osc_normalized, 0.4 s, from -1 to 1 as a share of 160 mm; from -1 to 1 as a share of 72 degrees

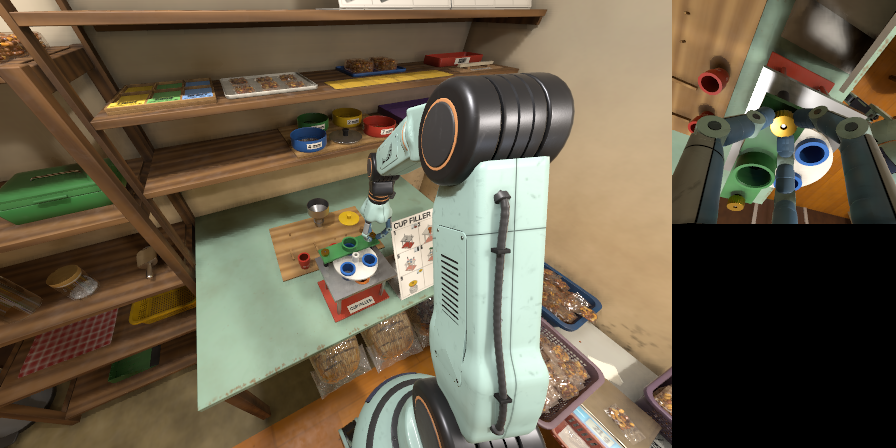R 459 -145 1031, -1 1 -100, -100 6 1, 20, tips 0 -18 146, 15 10 145, -14 10 146. Base. Head -24 44. Camera 43 176 1576, 65 -30 -70, -41 -91 0

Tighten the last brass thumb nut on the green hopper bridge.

[0.000, -0.003, 0.003, 0.003, -0.010, 0.629, 0.59, 0.000, -0.061, 0.014, 0.054, 0.040, 0.015, -0.046, 0.045, 0.013, 0.000, 0.000, 0.000, 0.000, 0.000]
